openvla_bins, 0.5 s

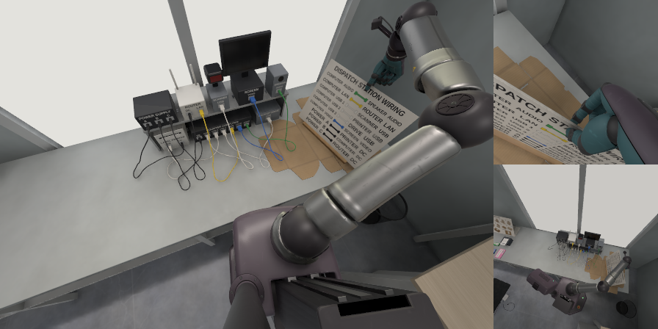R 473 -298 691, -27 60 75, 81 -28 52, 0, tips 15 38 123, 17 51 124, 7 45 62, -10 42 56, -22 42 51. Base. Head -6 61. Camera 750, 0 -49 -87

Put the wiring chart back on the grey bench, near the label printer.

99 125 57 140 141 111 0 128 128 128 128 128 128 128 128 128 128 128 128 128 128 128 128 128 128 128 128
